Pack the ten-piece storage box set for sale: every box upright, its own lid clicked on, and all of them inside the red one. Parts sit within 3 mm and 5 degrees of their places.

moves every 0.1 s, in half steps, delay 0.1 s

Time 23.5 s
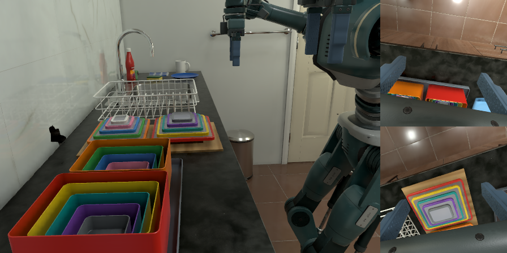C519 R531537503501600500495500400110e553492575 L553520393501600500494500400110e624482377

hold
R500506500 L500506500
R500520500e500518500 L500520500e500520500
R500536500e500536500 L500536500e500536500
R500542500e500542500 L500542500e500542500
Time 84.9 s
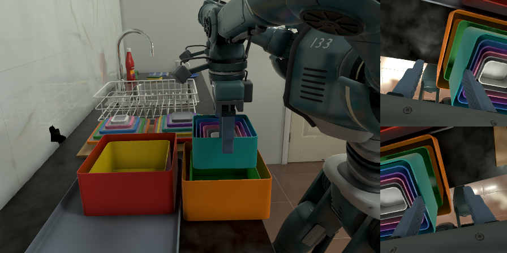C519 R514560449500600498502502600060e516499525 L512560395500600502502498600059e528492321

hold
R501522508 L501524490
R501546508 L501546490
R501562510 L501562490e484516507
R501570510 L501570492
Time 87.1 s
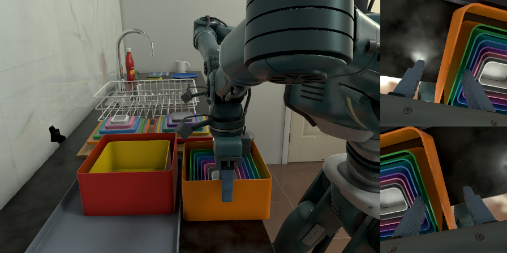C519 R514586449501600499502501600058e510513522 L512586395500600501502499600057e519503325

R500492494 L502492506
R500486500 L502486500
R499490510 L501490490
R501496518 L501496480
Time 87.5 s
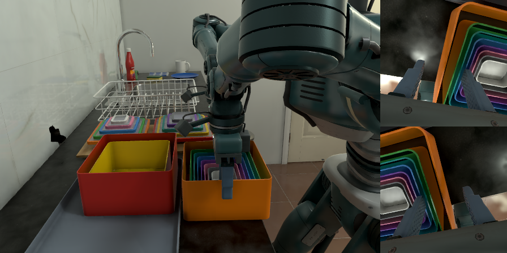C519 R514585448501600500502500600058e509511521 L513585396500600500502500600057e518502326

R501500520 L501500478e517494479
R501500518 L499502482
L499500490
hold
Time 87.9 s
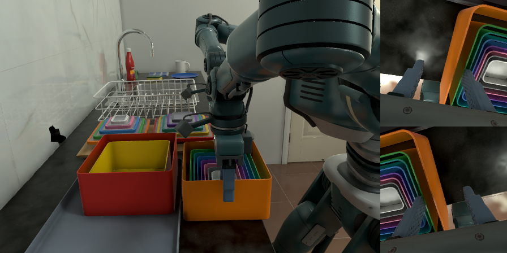C519 R514584451501600499502501600060e512511525 L513584393500600501503499600059e521502323

L501500490
hold
R501496510 L501496490
R501476510 L499476490
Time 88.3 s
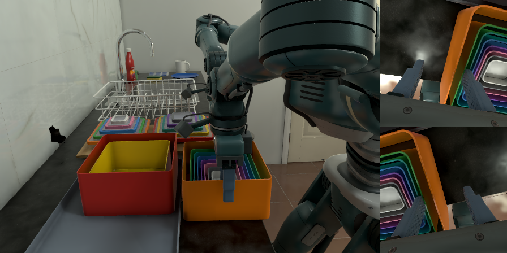C519 R514584451501600499502501600060e512511525 L513584393500600502503498600059e521502322

R501452510 L499450490
R501426510 L501424490
R499408510 L501406492
R495404512e524450508 L495404492
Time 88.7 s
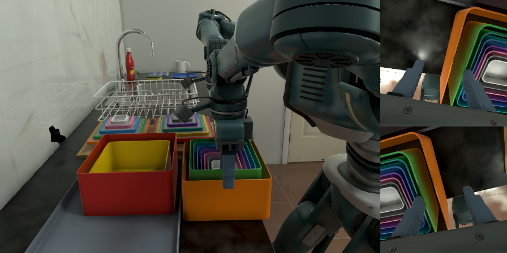C519 R514572451501600498502502600060e515504527 L513572393500600502503498600059e526496320

R487412513 L486412493
R471434514504498500500 L470432494
R453454517 L454454497
R433474520 L432474501496498500500e486488525
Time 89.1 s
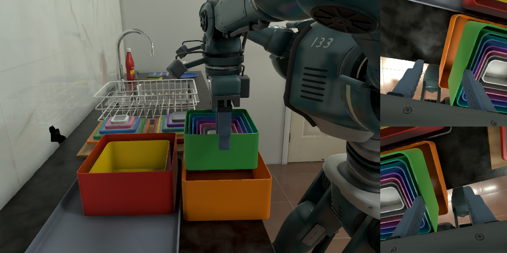C519 R510556451500600498501502600060e518499528 L509556393500600502503498600059e529491320

R414488522 L416488502
R404496524 L406496504
R398498525 L399500505
R396500525506498500500e483506481 L397500505496496502500
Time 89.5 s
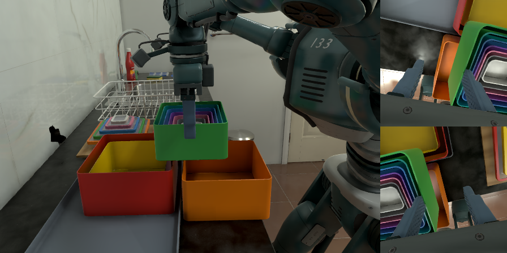C519 R493553454500600498501502600060e517500527 L492552396501600502502498600059e524491327

R396502525e480504473 L399500505
R400500525e478506468 L402500503
R406504524504500500500e480506469 L408504504496498500500
R426510521e482510473 L428510501
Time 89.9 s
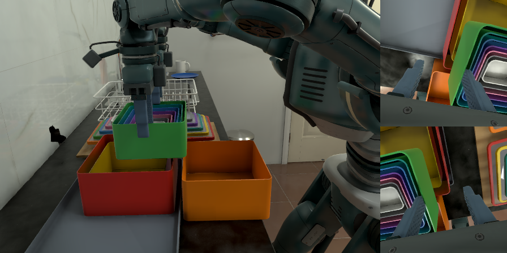C519 R468553457501600499499501600059e511502519 L468553400500600501501499600059e513495341

R453512517 L452514495
R477508512 L476508492
R491502511504500500500
hold
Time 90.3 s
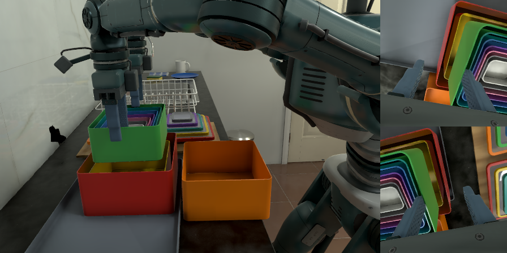C519 R460555458501600499499501600059e509504516 L460555401501600501501499600059e511497345

hold
R497524510 L497524490
R497550510 L495550490
R497568510 L495568490
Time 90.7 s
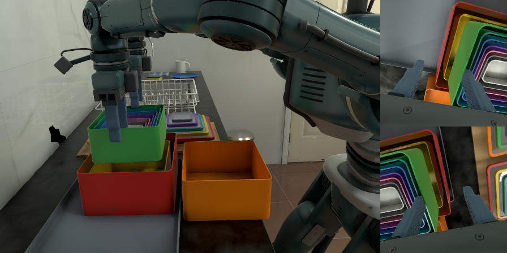C519 R459557459500600499499501600059e509505516 L460557401500600501501499600059e510498345

R497572510 L497572490
R499576510 L499576490
R499574510 L499574490
R499560510 L499560490
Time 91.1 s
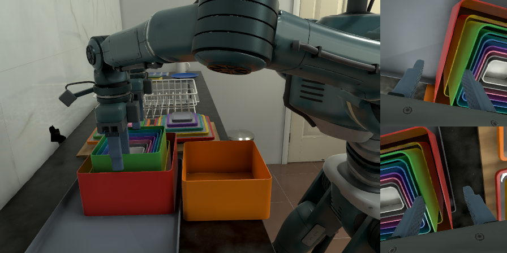C519 R459572459501600499499501600059e507512517 L459572401500600501501499600059e508505344

R499540510 L499542490
R499522510 L499522490
hold
hold
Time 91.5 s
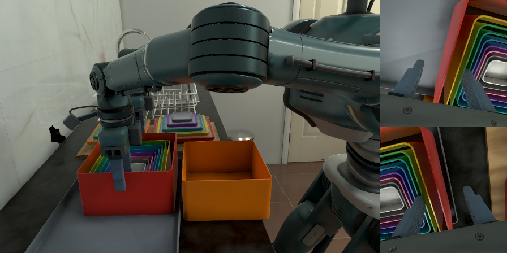C519 R459582459501600499499501600059e506517517 L459582401501600501501499600059e507509344

hold
R499500510 L499500490
R499502510 L499502490
R499504510 L499504490
R499506510 L499506490
R500504506 L498504494e500492506
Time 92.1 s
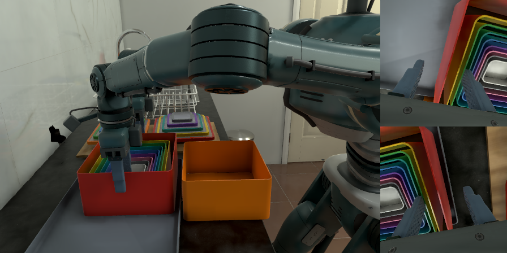C519 R459583459501600499499501600059e506517517 L459582401501600501501499600059e507510344

R500500500 L498502498e499492508
R500500496 L500500502
R500500494 L500500506
R500494494 L500494506
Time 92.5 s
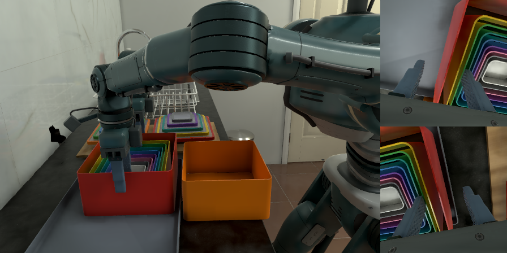C519 R459583458501600500499500600058e506517516 L459583401500600500500500600057e506509346

R500488500 L500488502
R499490510 L501490490
R501498518 L499498480
R501500520 L499500478
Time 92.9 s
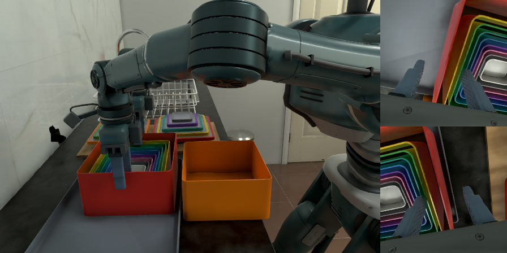C519 R459581459501600501499499600058e506516517 L459581401500600500500500600057e507508345

R501500518 L499500482
hold
R499500510
hold
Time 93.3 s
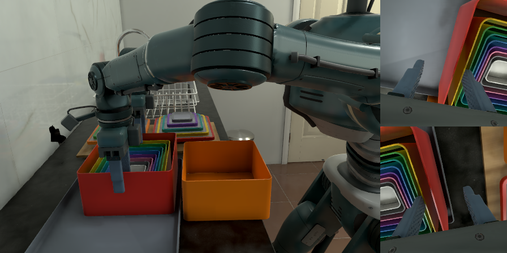C519 R459581461501600499499501600059e507516519 L459581399500600501501499600058e507508343

hold
R499472510 L499472490
R499442510e506466500 L499442490
R499414510502502500500 L499414488
R501400510 L501400488
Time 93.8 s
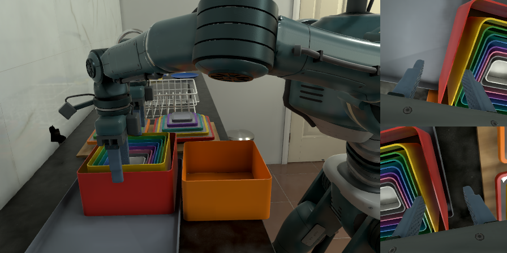C519 R459573461501600499499501600059e508513519 L459573399501600501501499600059e508506343

R505402510 L505400488
R513414509 L511412487
R528438506 L527438484
R548460503 L547460483
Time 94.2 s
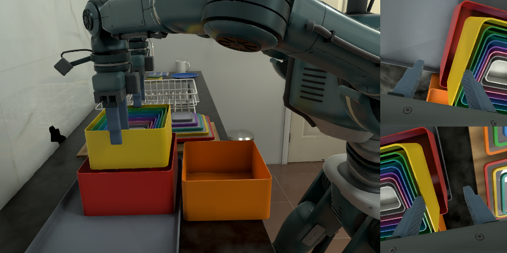C519 R462554460501600499499501600059e510505518 L461554398500600501501499600059e511497342

R574480501 L572480479
R592490498 L590492476e542476445
R605496495 L602496475498500500500
R607498495e528484530 L606498475
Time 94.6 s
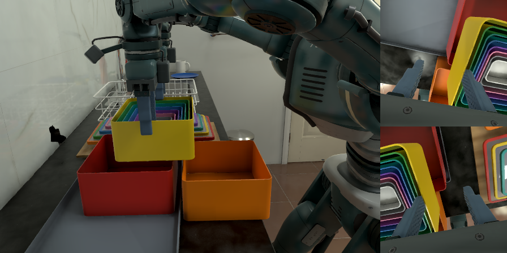C519 R478550458500600499499501600060e514501524 L478550396500600501501499600059e518492334

R607498495 L606498475496500500500
R607500495 L606498475
R602506497504502498500 L600504477
R590512498 L588512478e534496466
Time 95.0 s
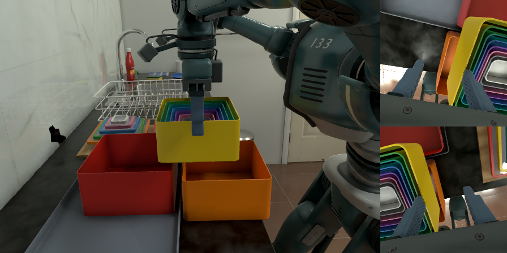C519 R502551455500600499500501600060e519499529 L501550393500600502501498600059e528490323

R560522502 L559522482e521498479
R534528504 L533528484
R514520507 L513520489
L503508490
